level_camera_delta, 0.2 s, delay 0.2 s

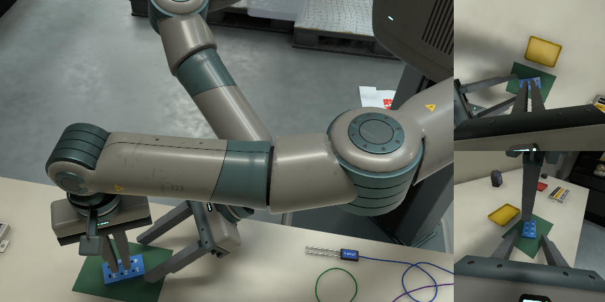R -132 718 391, -79 57 -23, -28 0 96, 64. L -173 684 363, 0 100 0, -96 0 -28, 8. Camera 750, 0 75 66, 100 0 0

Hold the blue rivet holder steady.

R489508496500500500460 L500500500500500500501
